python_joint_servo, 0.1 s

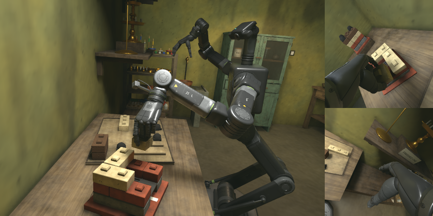R joints 118 42 -63 109 -92 111 -115, 405 -162 1241, 0 0 -100, 100 0 0, 96, tips 15 -12 123, 21 106 124, 4 106 125, -13 107 122, -28 104 102. L joints 32 71 -6 91 35 -105 70, 409 636 985, 0 -1 -100, -18 -98 1, 33, tips 15 -14 125, 15 -80 125, 6 -45 63, -10 -43 56, -22 -41 51. Torso joints 272. Base. Camera 215 1278 1324, 19 -93 -31, -97 -23 8
right.servo_j([2.066, 0.724, -1.096, 1.905, -1.613, 1.938, -2.005])
right.gripper.move(0.096)
right.move_thumb(0.015, -0.012, 0.123)
right.move_index(0.021, 0.106, 0.124)
right.move_middle(0.004, 0.106, 0.125)
right.move_ring(-0.013, 0.107, 0.122)
right.move_little(-0.028, 0.104, 0.102)
left.servo_j([0.563, 1.247, -0.104, 1.594, 0.611, -1.831, 1.223])
left.gripper.move(0.033)
left.move_thumb(0.015, -0.014, 0.125)
left.move_index(0.015, -0.080, 0.125)
left.move_middle(0.006, -0.045, 0.063)
left.move_ring(-0.010, -0.043, 0.056)
left.move_little(-0.022, -0.041, 0.051)
torso.move(0.272)
base.move(0.000, 0.000, 0.000)

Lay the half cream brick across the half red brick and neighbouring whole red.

right.servo_j([2.066, 0.726, -1.096, 1.906, -1.612, 1.938, -2.006])
left.servo_j([0.582, 1.234, -0.122, 1.522, 0.564, -1.817, 1.244])
left.gripper.move(0.018)
left.move_thumb(0.017, -0.040, 0.120)
left.move_index(0.018, -0.055, 0.121)
left.move_middle(0.007, -0.045, 0.063)
left.move_little(-0.021, -0.041, 0.051)
